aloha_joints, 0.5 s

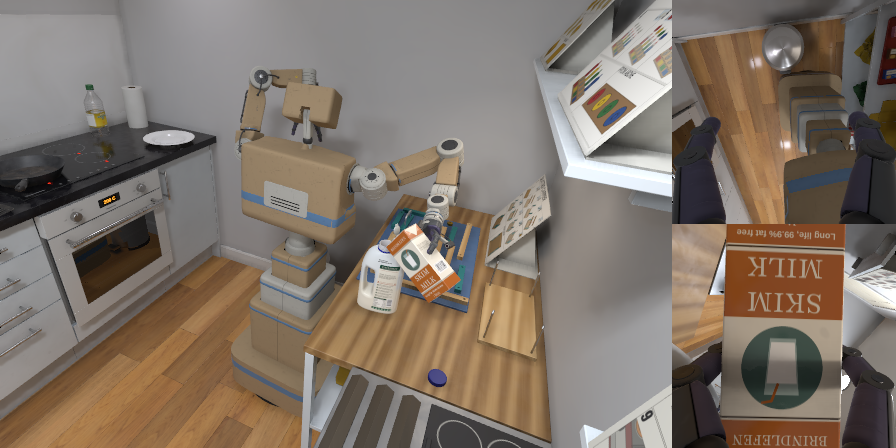R joints -51 138 -103 134 -12 -4 -129, -284 -556 244, -97 -8 -23, -16 -48 86, 86, tips 0 -53 146, 0 49 147. L joints 161 11 -129 89 -77 65 -119, 359 197 281, 0 0 -100, 0 -100 0, 126, tips 0 75 146, 0 -74 147. Torso joints 385. Base. Camera -1181 -714 837, 79 37 -50, 46 -89 7
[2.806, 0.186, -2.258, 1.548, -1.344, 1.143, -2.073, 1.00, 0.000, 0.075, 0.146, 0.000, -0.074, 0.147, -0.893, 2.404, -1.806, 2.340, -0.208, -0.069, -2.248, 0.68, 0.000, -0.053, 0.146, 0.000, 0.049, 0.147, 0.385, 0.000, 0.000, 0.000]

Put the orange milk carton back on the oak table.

[2.806, 0.187, -2.258, 1.548, -1.343, 1.142, -2.073, 1.00, 0.000, 0.075, 0.146, 0.000, -0.074, 0.147, -0.896, 2.411, -1.806, 2.348, -0.219, -0.085, -2.197, 0.56, 0.000, -0.023, 0.143, 0.000, 0.009, 0.139, 0.385, 0.000, 0.000, 0.000]
